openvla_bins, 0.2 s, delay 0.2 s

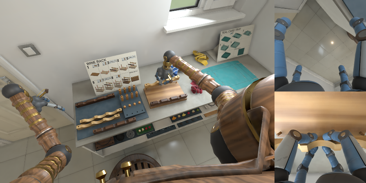R 220 -84 1093, -1 56 83, -87 -41 27, 28, tips 0 -24 178, 24 -1 177, -2 23 177, -24 2 177. L -640 156 876, 0 56 83, 95 -25 17, 195, tips 0 110 179, 110 0 179, 0 -110 179, -110 0 179. Base. Head -18 56. Camera 941, 0 -55 -83

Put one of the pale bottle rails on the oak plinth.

129 132 129 128 128 130 17 128 128 128 128 128 128 128 128 128 128 128 128 128 128 128 128 128 128 255 128 128 128 128 128 128 128 128 128 128 128 128 128 128 128 128 128
